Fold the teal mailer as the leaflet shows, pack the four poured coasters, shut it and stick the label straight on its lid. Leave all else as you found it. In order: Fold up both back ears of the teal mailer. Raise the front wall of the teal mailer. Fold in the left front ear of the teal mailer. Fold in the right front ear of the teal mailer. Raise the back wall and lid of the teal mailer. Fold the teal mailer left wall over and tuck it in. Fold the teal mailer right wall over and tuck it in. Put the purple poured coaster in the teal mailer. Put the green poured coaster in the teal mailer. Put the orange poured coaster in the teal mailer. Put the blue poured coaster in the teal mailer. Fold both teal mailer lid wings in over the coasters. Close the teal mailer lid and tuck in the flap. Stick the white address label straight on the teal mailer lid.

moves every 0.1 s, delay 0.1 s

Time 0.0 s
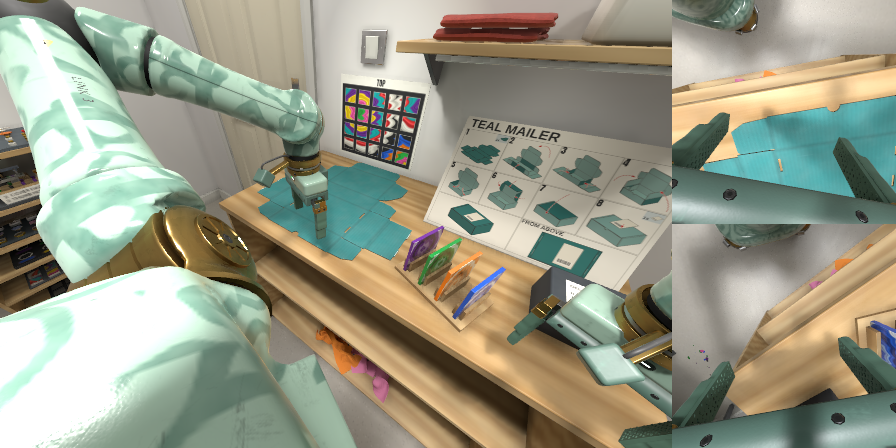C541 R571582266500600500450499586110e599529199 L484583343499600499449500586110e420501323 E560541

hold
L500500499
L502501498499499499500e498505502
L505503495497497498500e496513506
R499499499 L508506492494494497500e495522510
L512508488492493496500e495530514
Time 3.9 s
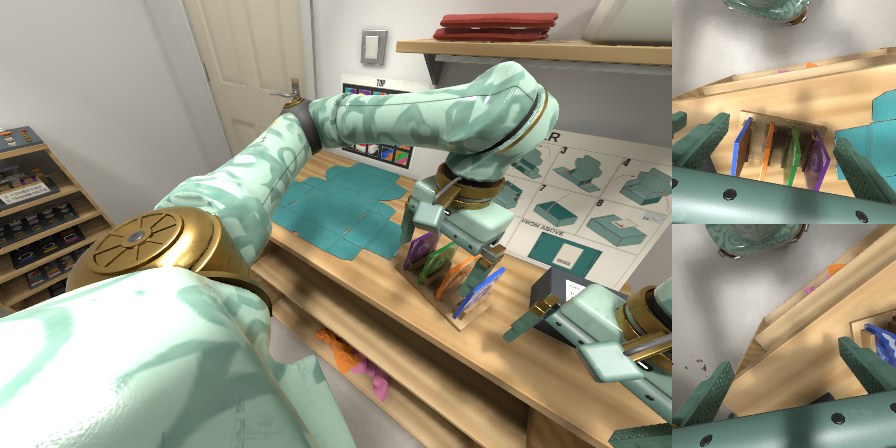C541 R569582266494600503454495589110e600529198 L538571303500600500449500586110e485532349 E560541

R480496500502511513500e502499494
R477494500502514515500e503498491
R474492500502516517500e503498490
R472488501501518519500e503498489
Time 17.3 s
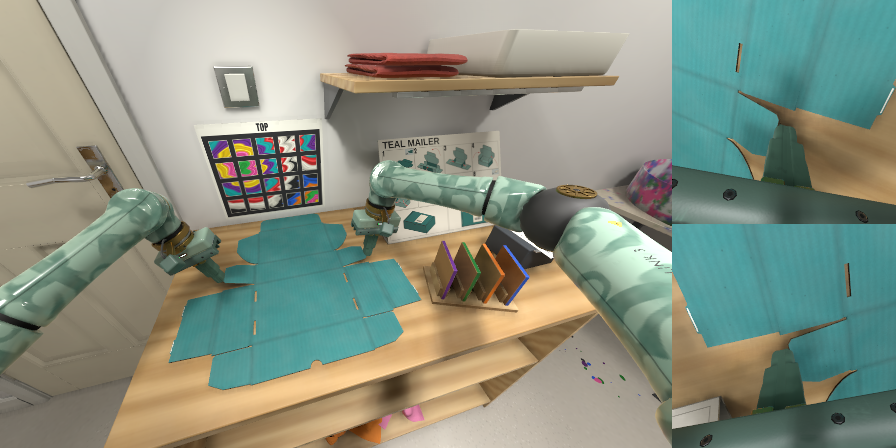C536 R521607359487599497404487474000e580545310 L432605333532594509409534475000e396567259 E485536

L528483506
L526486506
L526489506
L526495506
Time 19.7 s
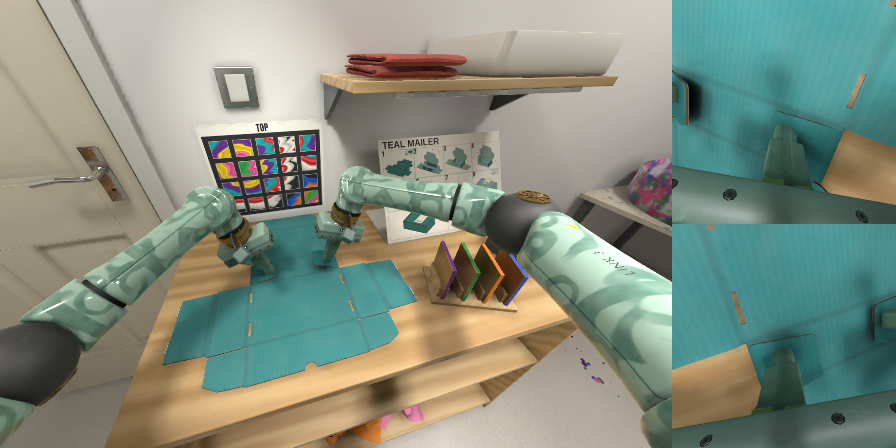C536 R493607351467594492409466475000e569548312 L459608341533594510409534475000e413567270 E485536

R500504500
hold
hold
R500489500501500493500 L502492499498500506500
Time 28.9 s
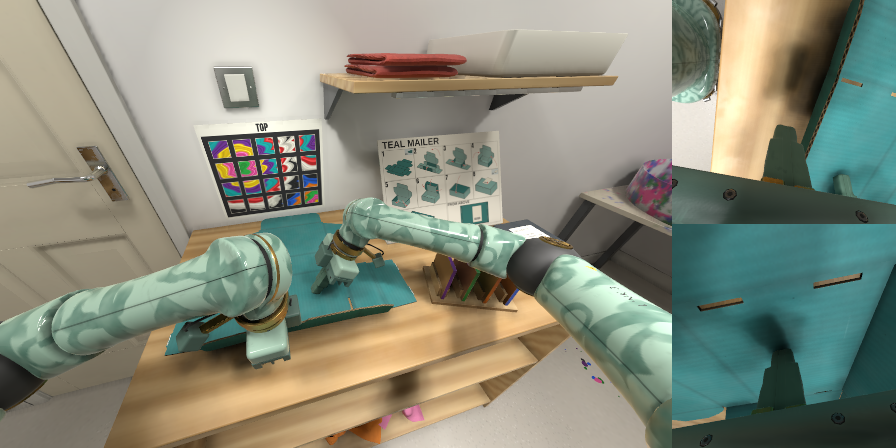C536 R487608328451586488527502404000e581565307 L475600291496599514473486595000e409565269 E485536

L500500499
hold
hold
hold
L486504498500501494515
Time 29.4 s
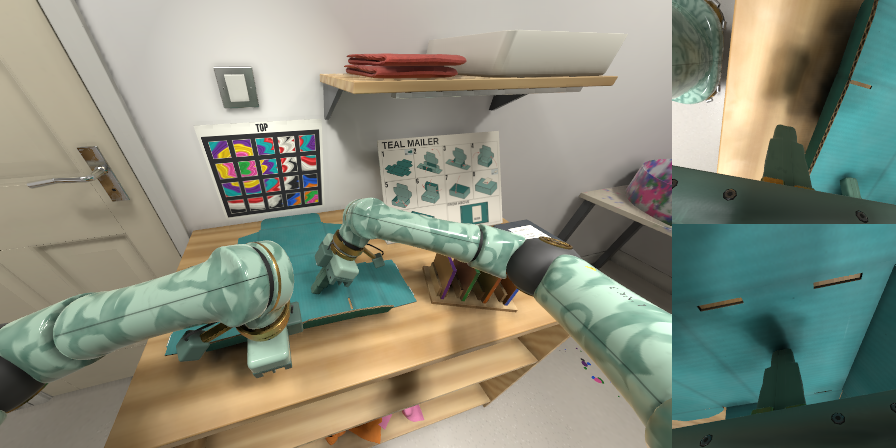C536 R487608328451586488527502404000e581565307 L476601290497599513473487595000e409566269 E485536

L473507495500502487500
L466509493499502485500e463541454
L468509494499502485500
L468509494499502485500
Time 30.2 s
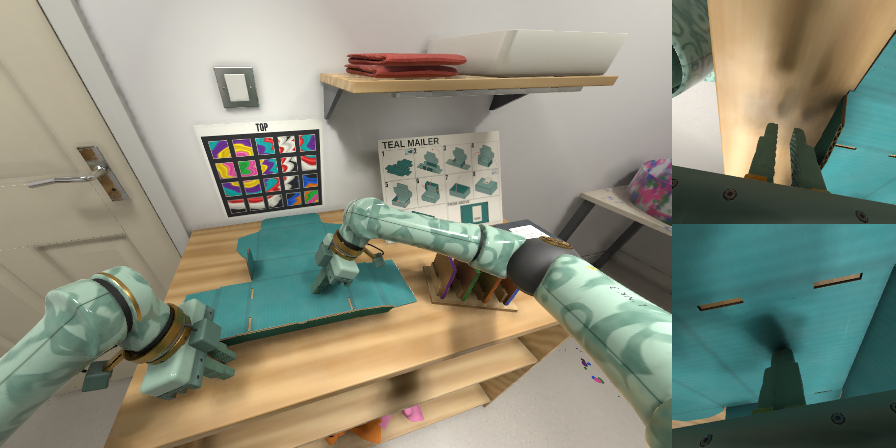C536 R487608328451586488527502404000e581565307 L453606285534594511475497597015e389588234 E485536

L484502524500500497512
L492500525
L497500518500500501520
L503500514
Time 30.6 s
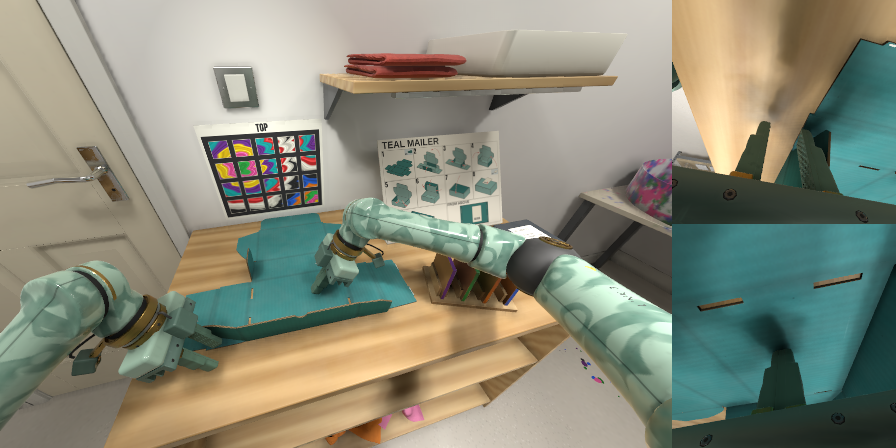C536 R487608328451586488527502404000e581565306 L446607292542590510476500597030e389590231 E485536

L509500514500500500515
L516500514e514504516
L521500512e517505517
L523500509
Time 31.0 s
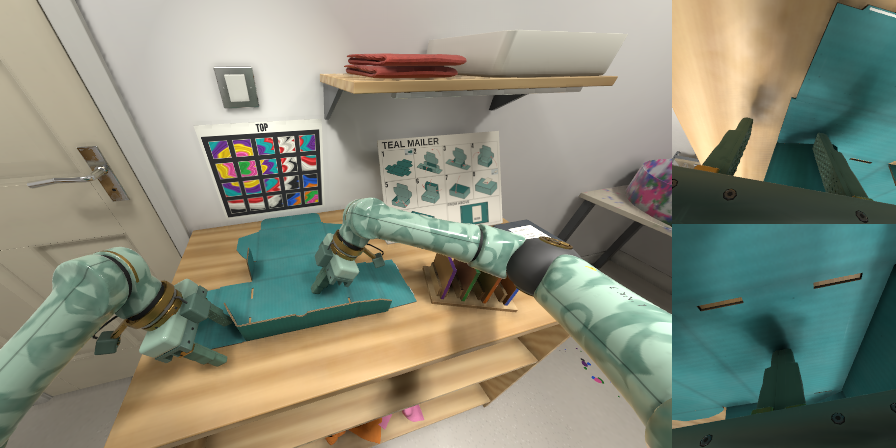C536 R487608328451586488527502404000e581565307 L449607298541591510476500597065e392590237 E485536

L523500507
L522500503
L520500500500500500465
L516500500
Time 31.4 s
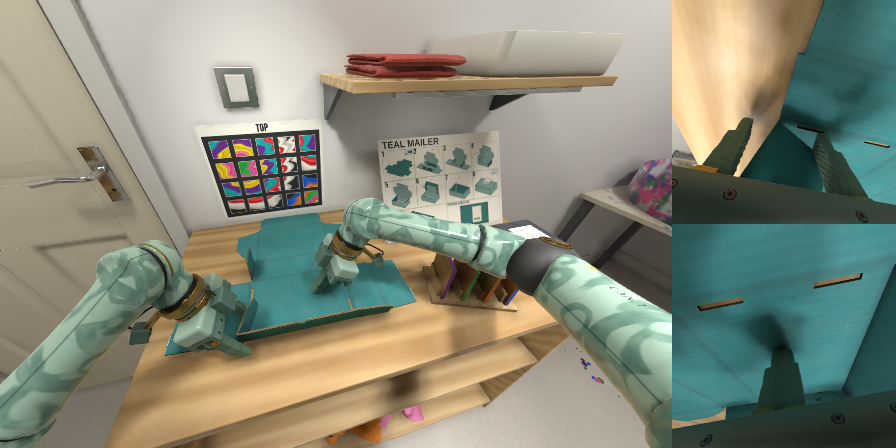C536 R487608328451586488527502404000e581565307 L459608301541591510476500597065e398591243 E485536

L511501502500500500460
L506501502500500500478
L502501501
L501502500
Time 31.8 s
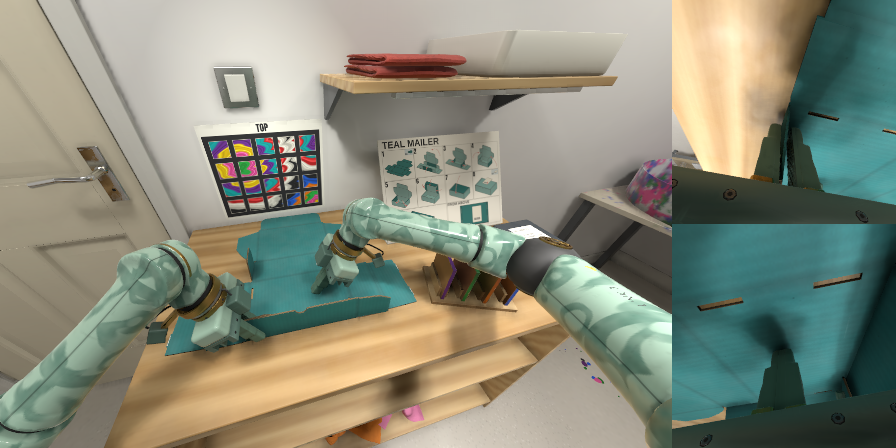C536 R487608328451586488527502404000e581565307 L464608301541591510476500597008e401591246 E485536

L500502500500500500532
L499501503
R500504498499500499515 L497500505499500502540
R503487496499501498500 L495499508499500504540
R507467493499502498500 L493498510499500506540e502492511
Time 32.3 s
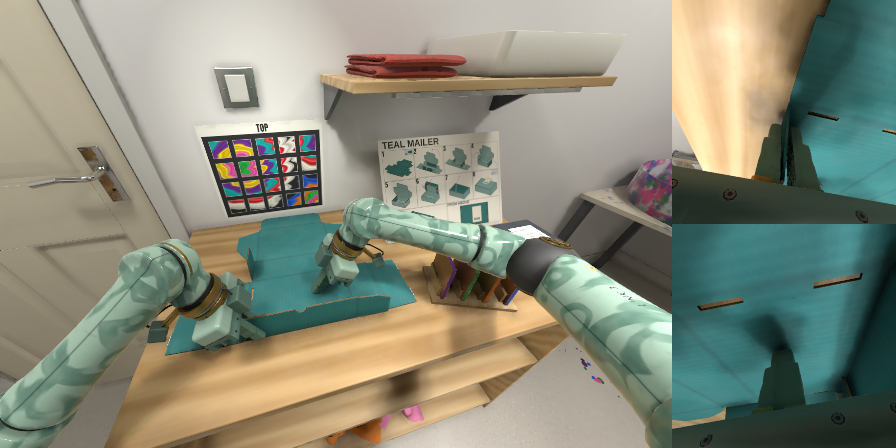C536 R487608328451586488527502404000e581565307 L464608301540591509476501597008e401590247 E485536

R514456490501503498500 L495496507499500506540
R523460486501502496500 L497497506499500505540
R531466482500501495500 L499498504500500503528
R536473479500500494500 L503500501500500502500
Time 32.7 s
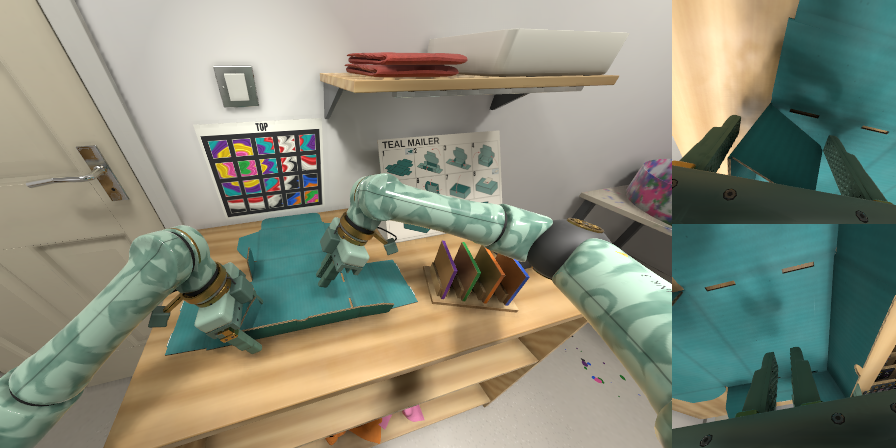C536 R493593324454588490524502403015e587555307 L461606305532594508476500597088e402586251 E485536

R540485473501500491500 L517502503499500505500
R540496468502500489500 L529505506498500508500
R541502466502500487500 L523511505499500506500
R539506468502500487500 L508515502
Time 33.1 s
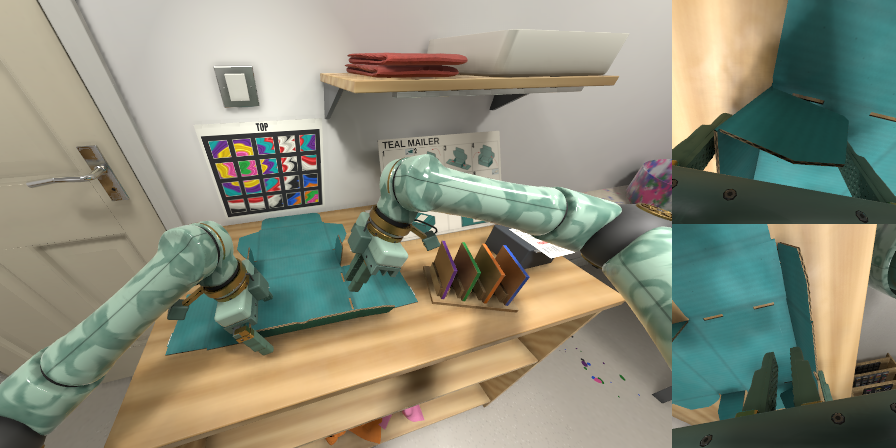C536 R509586313464593493523501403015e599547302 L468608307526597506477500597105e407584257 E485536

R531520473502500487500 L500511499500500500500e506510495
R523536483502500488500
R514546495501500492500
R507545501
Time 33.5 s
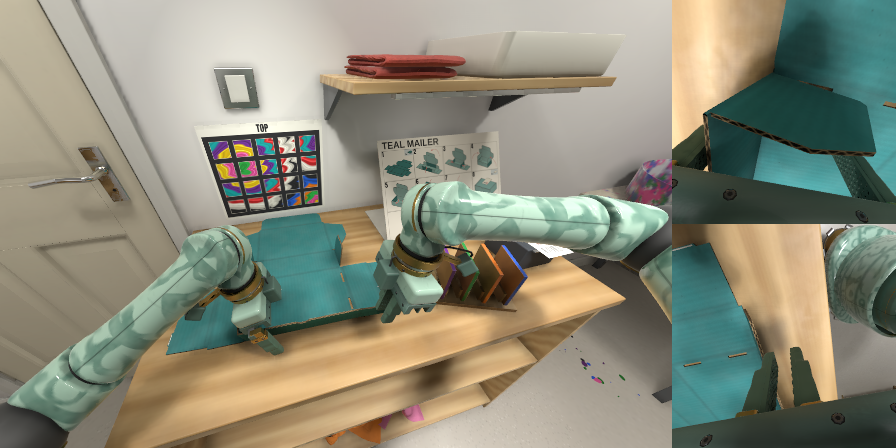C536 R522595303481598497523501403015e604546299 L470610308523597508477498597105e409586258 E485536

R502528502
R501510501
R500501501
hold
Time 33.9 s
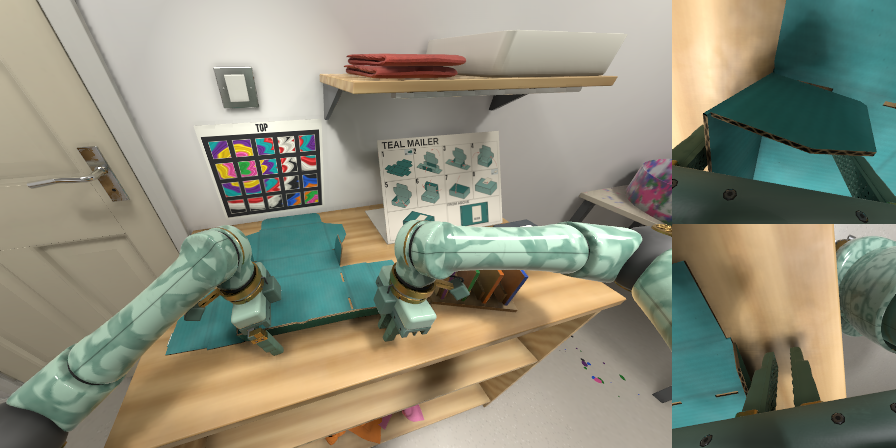C536 R524607303484599497523501403015e605553298 L470610308523597508477498597105e409586257 E485536

R499500503500500500503
R498499515
R497498527499500499512
R496499526
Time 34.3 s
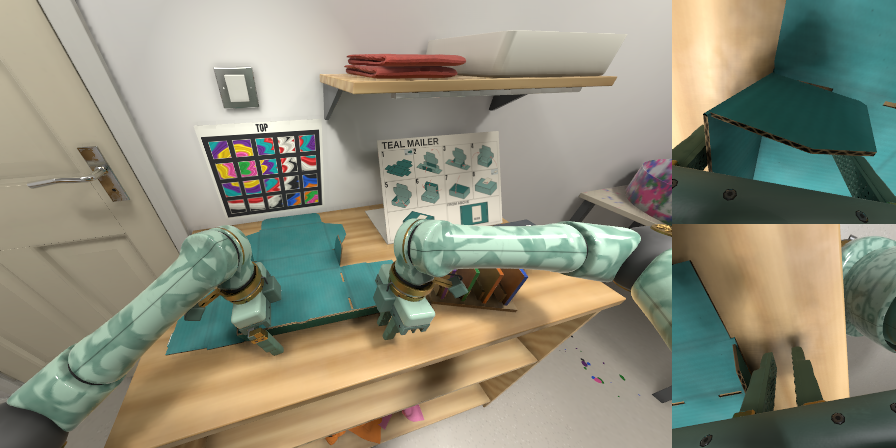C536 R524607306484599497523501403018e604553298 L470610308523597508477498597105e409586258 E485536

R495500518500499501520
R491500512499500508500
R486500509497500515515
R480500505496500518500
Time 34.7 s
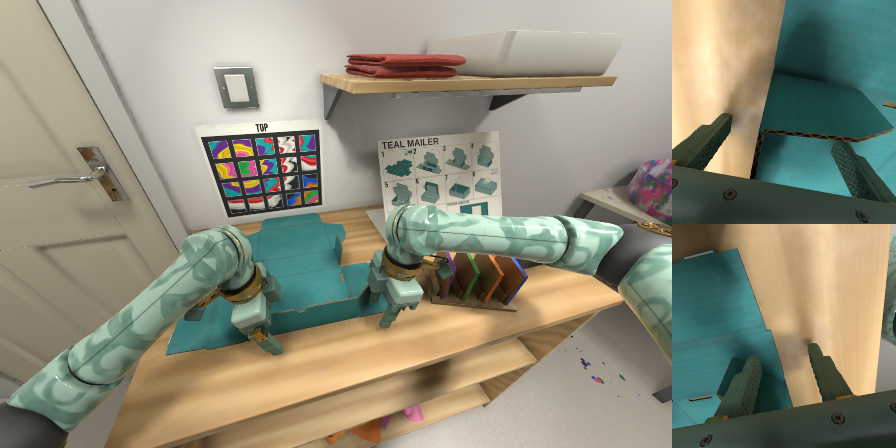C536 R521607314480598495524500403050e602554300 L470610308523597508477498597105e409586257 E485536

R475500502496500517500
R475500498497500511500
R477500496
R479500493
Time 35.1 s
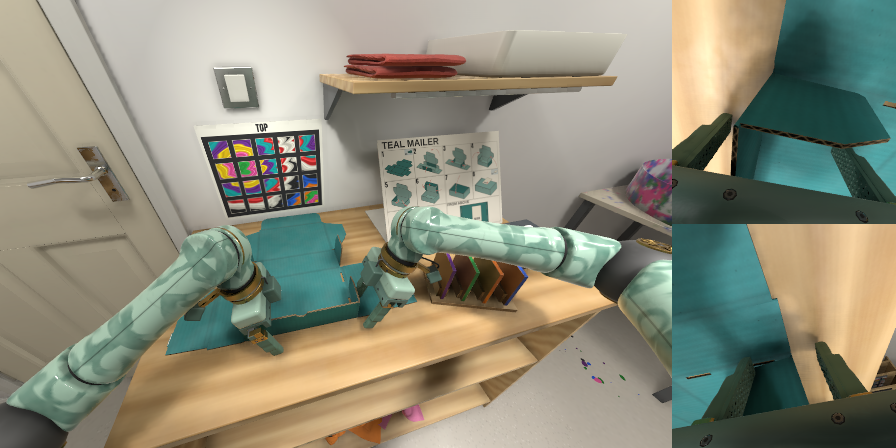C536 R512607315460591490524500403065e603559298 L470610308523597508477498597105e409586257 E485536

R482501491500500500465
R486501493
R489500496500500500464
R493500499
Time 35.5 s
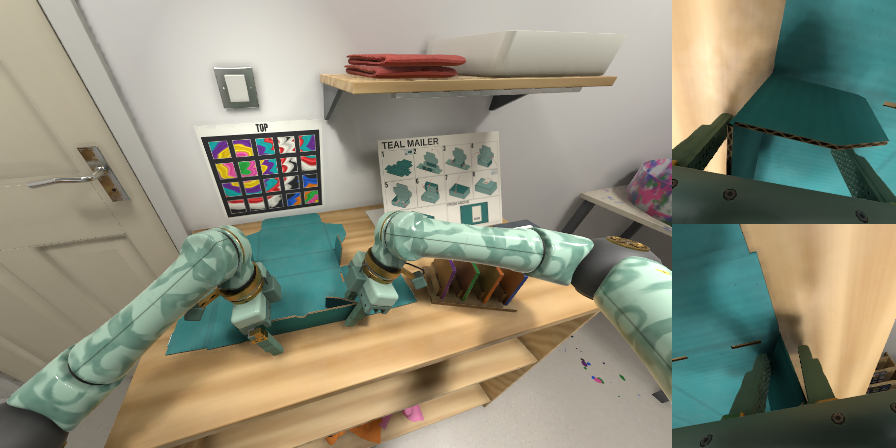C536 R505607312459591490524500403030e597560301 L470610308523597508477498597105e409586257 E485536

R497501500
R498502500
R498502500500500501540
R500502500500500500540
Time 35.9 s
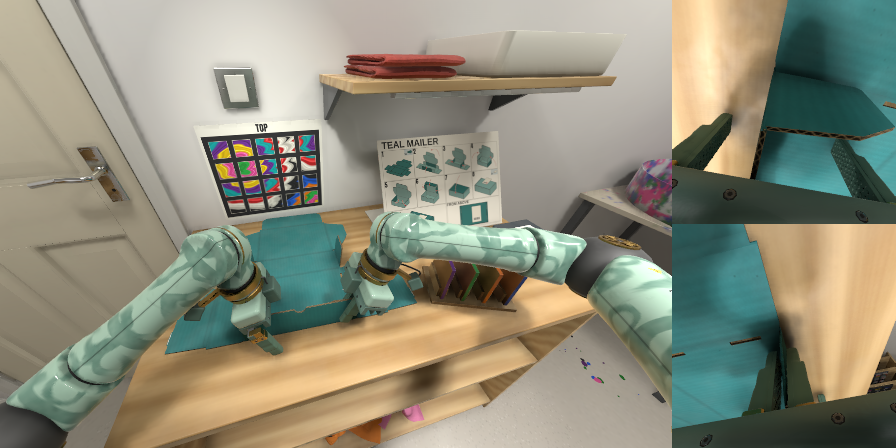C536 R503607311459591490523500403008e596560302 L470610308523597508476498597105e409586258 E485536

R503501501500499500540
R505499502500499500521
R507498502
R512499506
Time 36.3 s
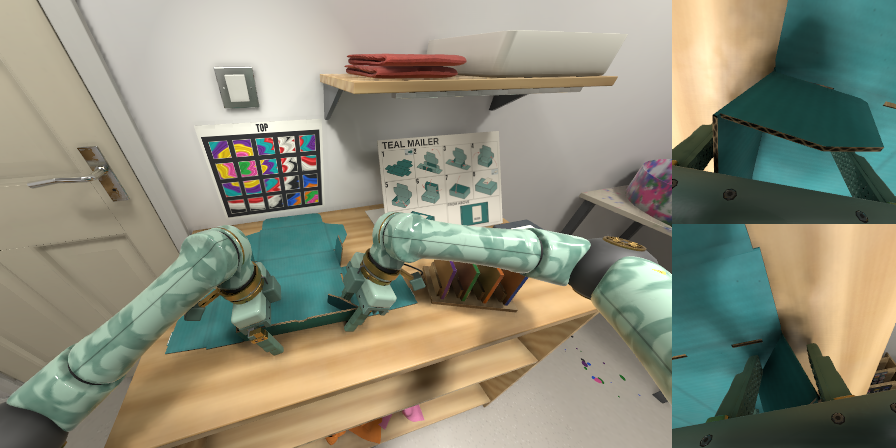C536 R505607312459591490524500403048e597560301 L470610308523597508476498597105e409586257 E485536

R518500510500500500507
R523500510500500498500
R525498506501500495491 L499503499
R522489503502500492500 L498483499
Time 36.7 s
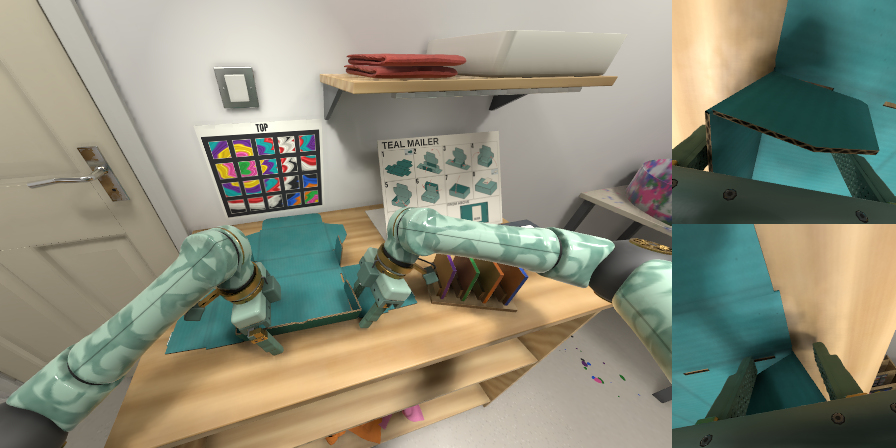C536 R513607315461592491524500403051e602559298 L470610308523597508476498597105e409586257 E485536

R517479500502501490500 L496461498
R511471498500504493500 L493449497
R507469497498507498500 L488453497499499500500e485463510
R505468498497508500500 L477466502497493499500e483473502
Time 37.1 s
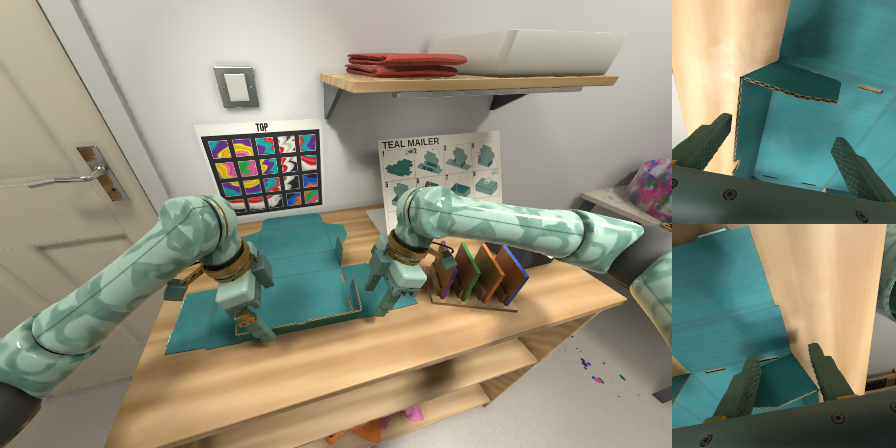C536 R520598315470595493520499402051e605552298 L468595307523597506476499597105e405574262 E485536

R504470498497508501500 L470479507496487499500
R502481498497505501500 L477490506497490499500
R501493499499502500500
R501499500 L500500500500499500500
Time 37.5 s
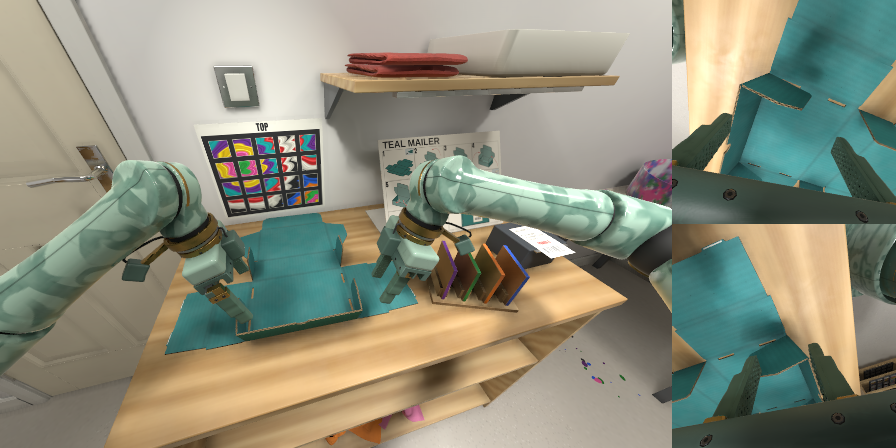C536 R521587314468594492511495401051e607546297 L458586309524597505464504593105e398565261 E485536

hold
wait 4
L501500499
hold
L500500499
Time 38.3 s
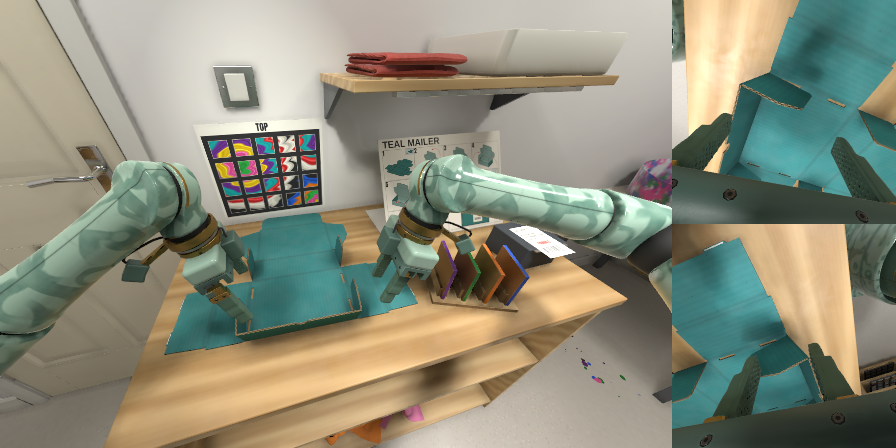C536 R521587314469595493511496401051e607546297 L458587309523597506463503593105e398565261 E485536

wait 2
R478498504501498499509 L495500505499492500460
R456496508502496499500 L489501510498484500460
R445495510502495498500e448492529 L485502513498481500460
R447496510502496498500 L486501513498481501500
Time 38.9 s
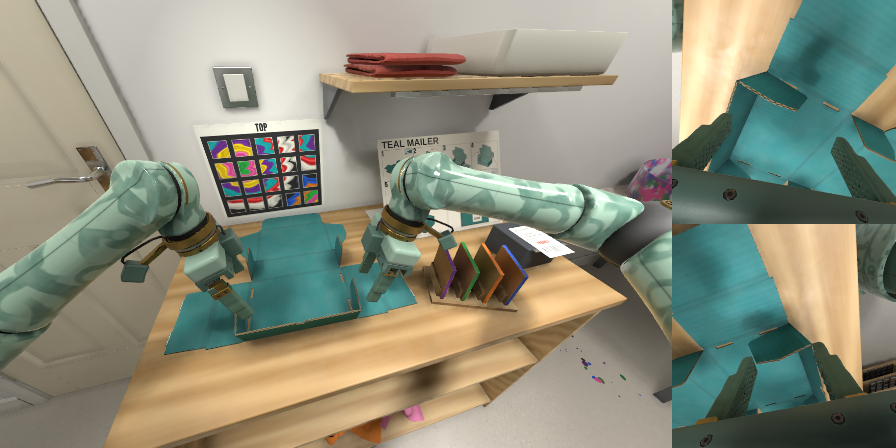C536 R512587316470595493514497401060e598545303 L456587311523597507453505588105e397564261 E485536

R449506507502496498500 L488500513498481501500
R450517504503497498500 L488500512498481501460
R451522503503497497500 L486501512499481501460e499498500
R454525502502497497500 L487501512499481500460
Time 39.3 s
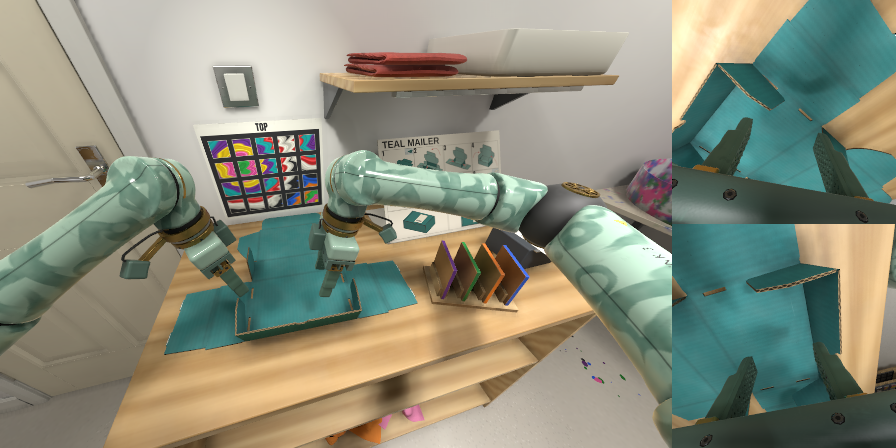C536 R490589319474596493519498402060e575544311 L450587316519598510430507571065e396561261 E485536

R471536501 L488501513498481500460
R490545500 L489501515498482501460
R500538500501500501500 L494501523500482502500
R501524500 L498501532501481503460
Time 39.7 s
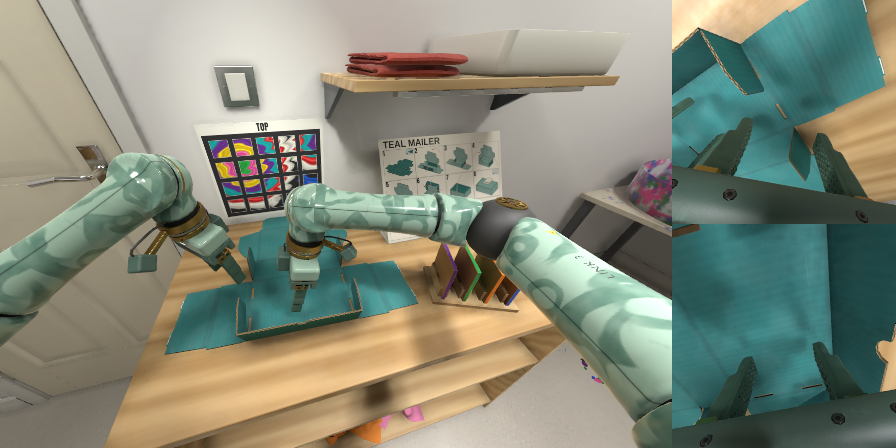C536 R477604319477597494522499402060e562552312 L445588322515598512413508549051e396560261 E485536

R500511500 L499501536501481504475
L500501536501481504500
L500502537501481504500
L500502537501481504500
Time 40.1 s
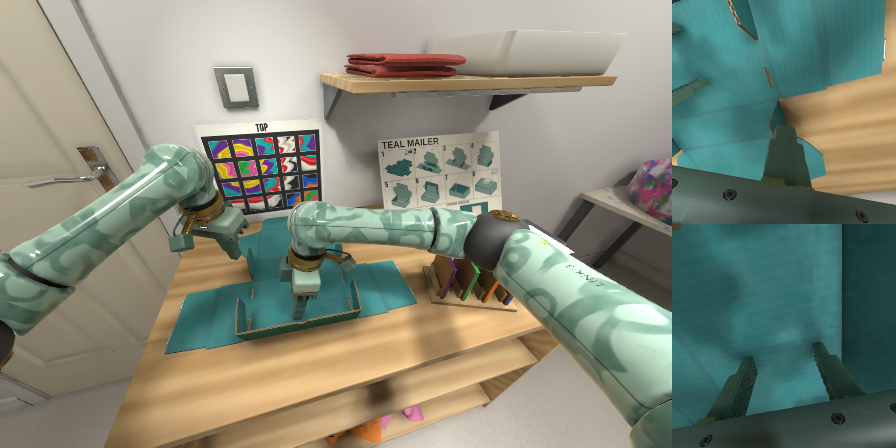C536 R477609320476597495522500402060e562556312 L444589337507599515403503522000e405556269 E485536

L500506535501481504500
L501512531502482503500
L500524524503482500500
L500534516503483498500
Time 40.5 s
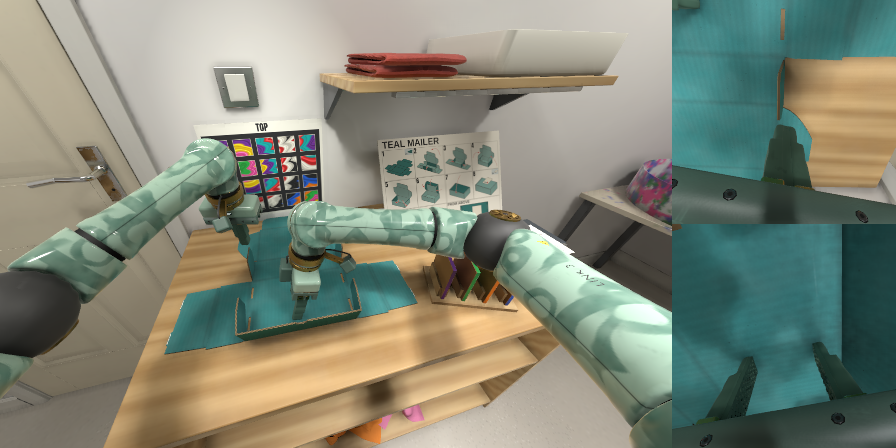C536 R477609320476597495522500402060e562556312 L444591351497599516400498494000e420552276 E485536

L500528507502489499500
L501512498
L502500491501499500500
L503493488501500500500
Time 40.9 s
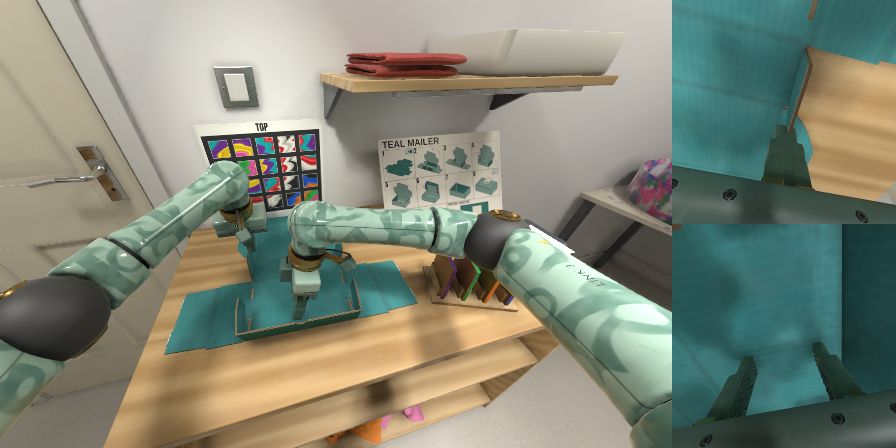C536 R477609320476597495522500402060e562556311 L444601355495598518402499478000e423556276 E485536

L503487486502500500500
L504485482503500500500
R501507500 L506483476503501500500
L507483470503501501500
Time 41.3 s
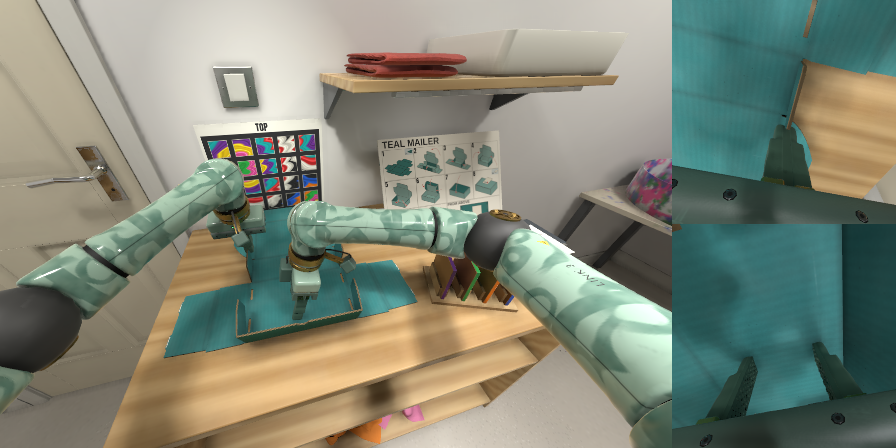C536 R477609320476597495522500403060e562556311 L445596349495597523403500477000e415557273 E485536

L508488464503500501500
L509496460503500500500e476505486
L509506459502500500500e479509485
L508514462502500501500
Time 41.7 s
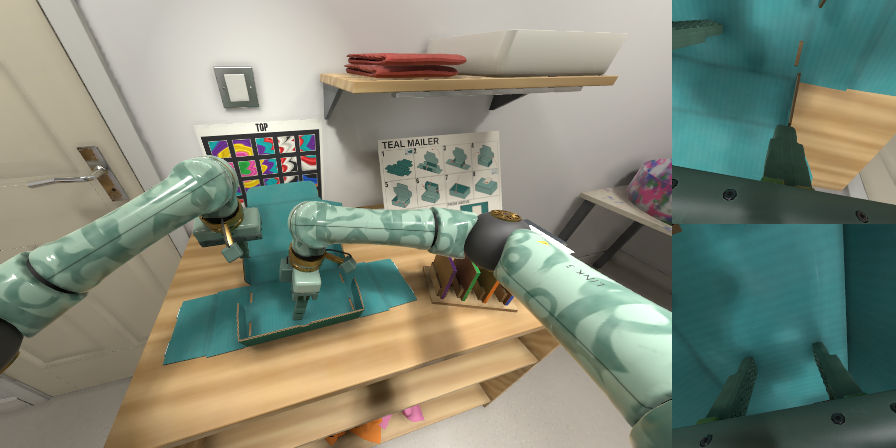C536 R477609320476597495523500403060e562556312 L448589335493595530403500477000e404557268 E485536

L507519469501501501500
L505520478501501500500
L502516489
L500512497
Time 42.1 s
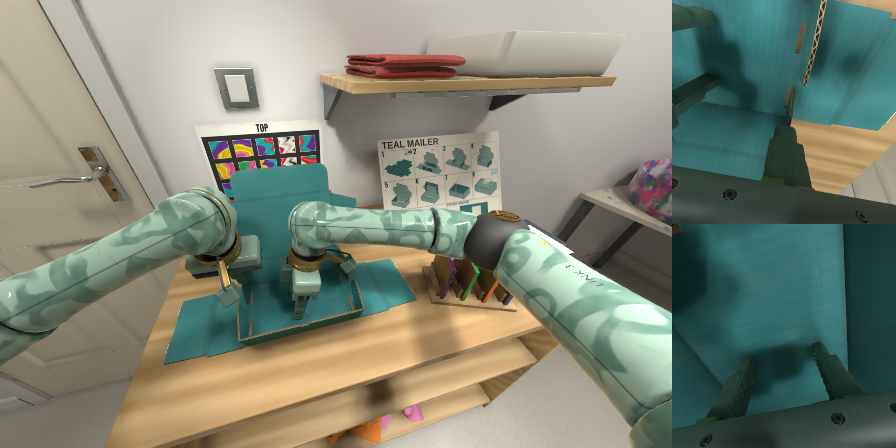C536 R477609320476597495523500403060e562556312 L451594322493594534402500478000e398560263 E485536

hold
hold
hold
R501487498500498500500
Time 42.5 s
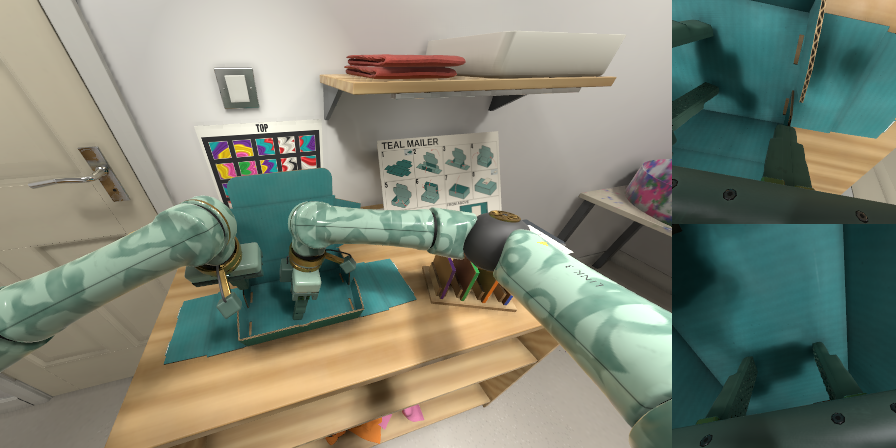C536 R477609320476597495523500403060e562556312 L451595321493593535402500478000e397561263 E485536

R503467496500496499500
R511457498500497499500
R522461500500498497500
R532467504501499496500
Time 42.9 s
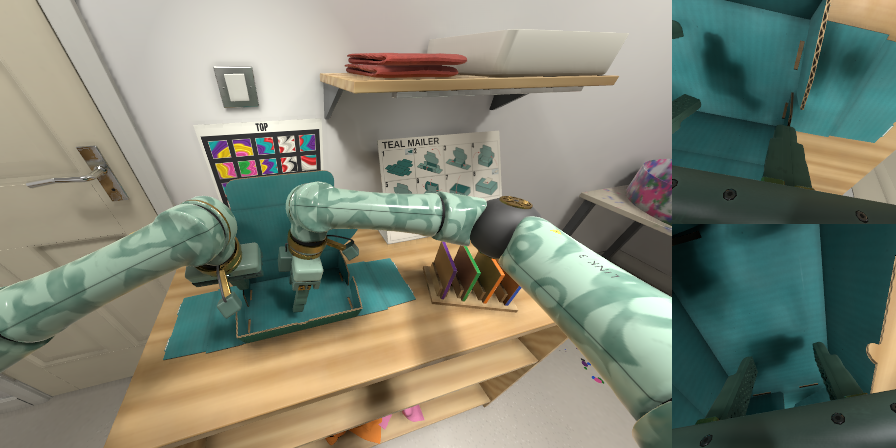C536 R479598318477597494526500404060e564549312 L451596321493594535402500478000e397561262 E485536

R538472506501499495504
R544482507501500495500
R546493508501500495500
R542506508500500495500
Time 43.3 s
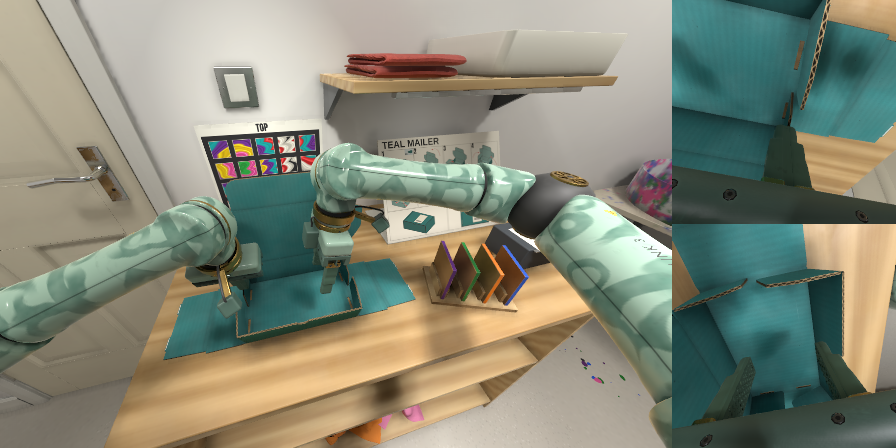C536 R495586321483598496527501404064e575540311 L451596321493594535402500478000e397562262 E485536

R534514507500500496500
R520516506
R506512506
R498508508500500499500
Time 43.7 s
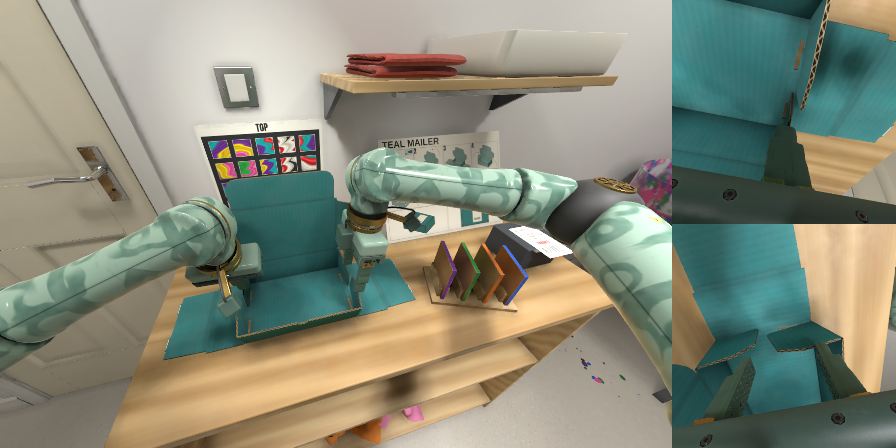C536 R509591324487599497527500404064e585542308 L451596321492594535402500478000e397561262 E485536

R497507510
R497508511
R497509511500500500492 L499502501499499500500
R498510507 L498493501499497500500
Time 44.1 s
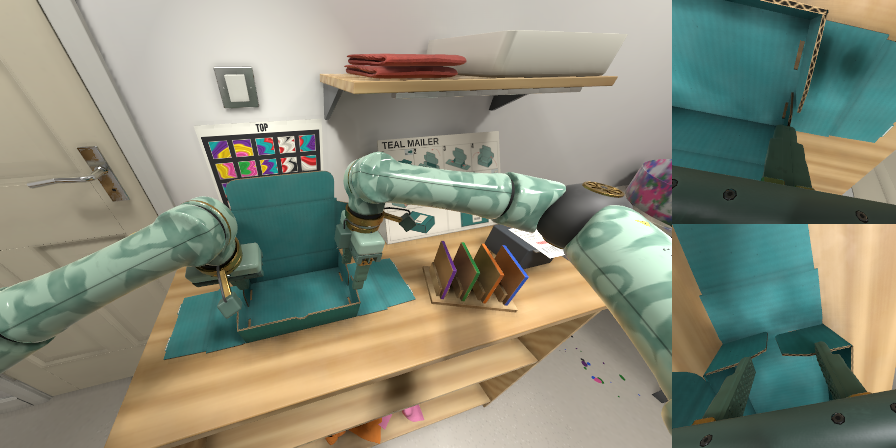C536 R508593328488599496527500404064e583543309 L451596321493593535402500478000e397562262 E485536

R499508501 L494483500498495500500
L484483493492496498500
L474491485486498496500
L468496481483500495500
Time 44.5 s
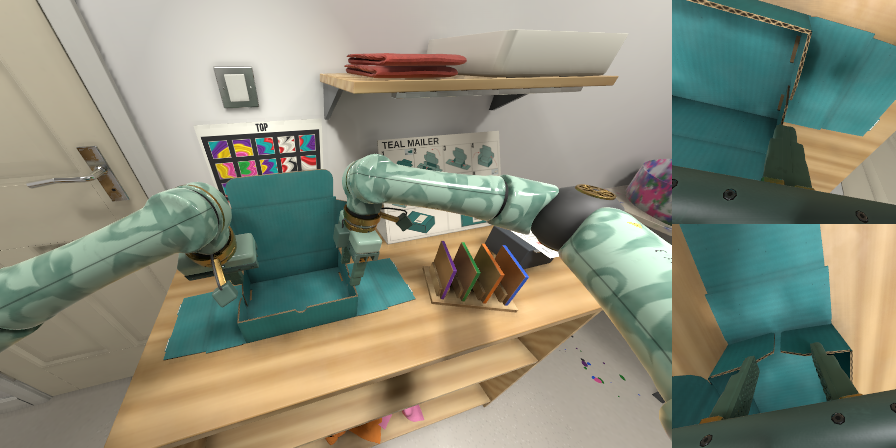C536 R507594330488599496527500404056e582544309 L448591320492595530404500473000e395556262 E485536

L468497481483500495500e482492486
L467501482485500496500e484496485
L466507483488500497500e484500483
L465517485493500499500e483509479
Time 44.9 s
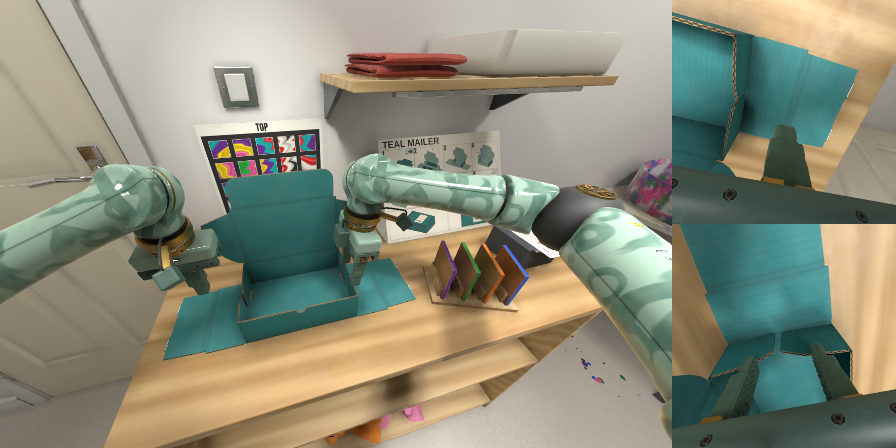C536 R507594330488599497527500404056e583544309 L434590311499600506404500472000e388552256 E485536

L463527488497500500500
L462531490
L465529491
L479517494
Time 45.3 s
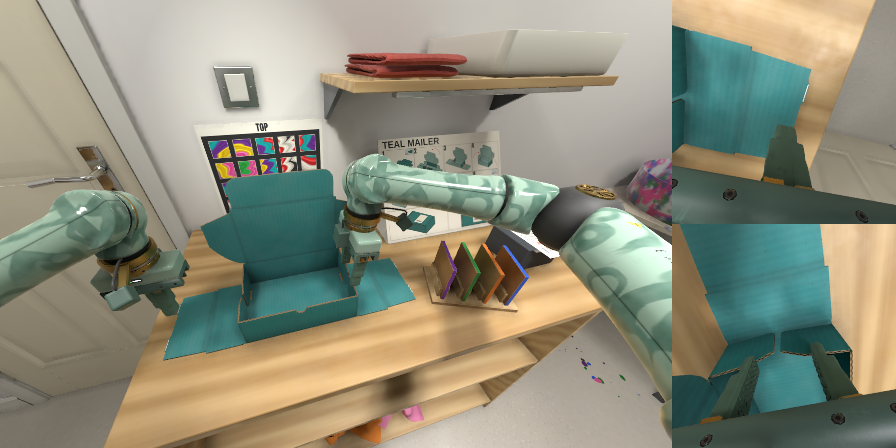C536 R507594330488599497527500404056e583544309 L419600306500600500404500472000e381558246 E485536

L493506498
hold
hold
hold
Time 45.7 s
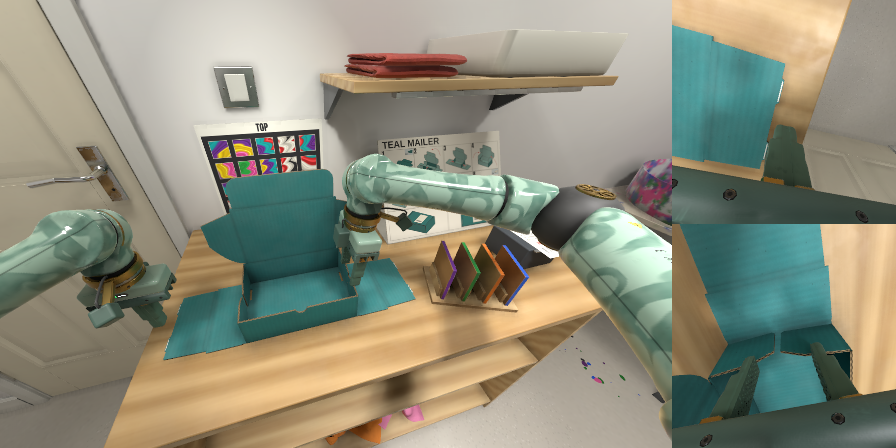C536 R507594330488599497527500404056e583544309 L413605304500600500404500473000e379561242 E485536

hold
L499509504500501500500
L498517508
L499517507500501500500
L502511503
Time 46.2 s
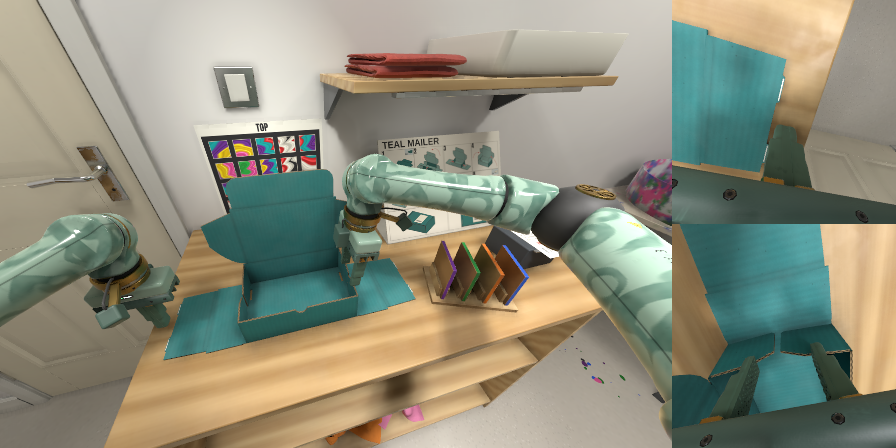C536 R507594330488599497527500404056e583544309 L413608306500600500404500473000e380563242 E485536

L507505502
L509501502
L508499502
L506496502
